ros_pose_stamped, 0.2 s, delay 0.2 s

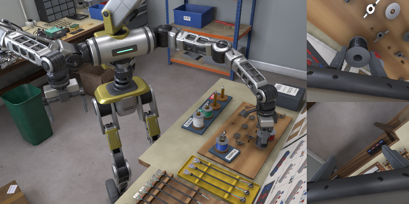R 353 -305 291, 0 0 -100, 0 100 0, 110. L 590 409 72, 5 6 -100, -84 54 0, 50. Base. Camera 1229 -304 868, -77 29 -56, 39 92 -7
right_pose: {position: {x: 0.3526, y: -0.3049, z: 0.2909}, orientation: {x: 0.000, y: -1.000, z: 0.000, w: 0.000}}
right_gripper: {position: 0.1100}
left_pose: {position: {x: 0.5898, y: 0.4092, z: 0.0718}, orientation: {x: -0.480, y: 0.876, z: 0.017, w: 0.036}}
left_gripper: {position: 0.0502}
base: {forward: 0.0000, left: 0.0000, turn_left: 0.000}

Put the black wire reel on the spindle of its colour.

right_pose: {position: {x: 0.3522, y: -0.3050, z: 0.2911}, orientation: {x: 0.000, y: -1.000, z: 0.000, w: 0.000}}
left_pose: {position: {x: 0.5210, y: 0.4077, z: 0.1129}, orientation: {x: -0.480, y: 0.876, z: 0.017, w: 0.036}}
left_gripper: {position: 0.0401}
